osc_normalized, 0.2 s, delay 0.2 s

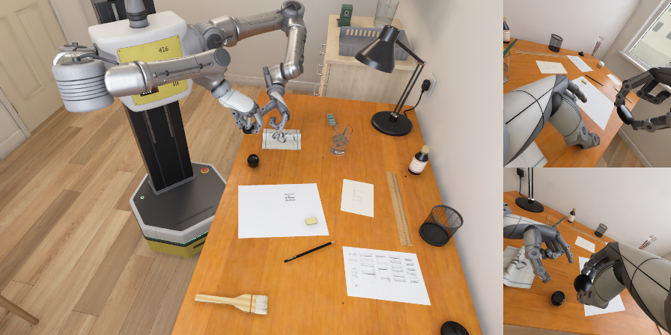R 475 169 195, -2 12 -99, 85 53 5, 33, tips 14 24 134, 26 74 135, 7 73 135, -11 47 60. L 467 244 150, 21 -86 -47, -95 -30 12, 49, tips 11 -6 134, 16 -96 136, 7 -47 80, -11 -43 71. Camera 1162 -257 801, -60 38 -70, 54 84 -1

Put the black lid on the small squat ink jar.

[-0.006, 0.002, 0.000, -0.049, -0.010, 0.061, 0.65, 0.000, 0.000, 0.000, 0.000, 0.000, 0.000, 0.000, 0.000, 0.000, 0.000, 0.000, 0.000, -0.006, 0.004, -0.017, 0.025, -0.047, -0.044, 0.04, 0.000, 0.000, 0.000, 0.000, 0.000, 0.000, 0.000, 0.000, 0.000, 0.000, 0.000, 0.000]
